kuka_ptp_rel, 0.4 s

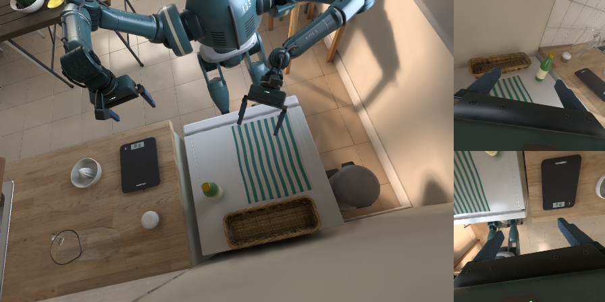R joints -10 137 22 80 135 -102 9, 398 -402 368, 0 0 -100, 0 -100 0, 110. L joints 113 26 -104 106 46 -37 -106, 550 -63 265, 70 -60 -38, -65 -76 1, 110. Torso joints 350. Base. Camera 836 -147 931, -35 -5 -94, 31 94 -16

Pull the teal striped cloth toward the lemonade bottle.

R: PTP_REL {A1 0.02, A2 -0.10, A3 -0.06, A4 0.19, A5 -0.06, A6 0.14, A7 0.06}
L: PTP_REL {A1 -5.28, A2 5.09, A3 3.29, A4 8.47, A5 8.47, A6 -20.17, A7 4.39}
SET_torso({t1 1.0})
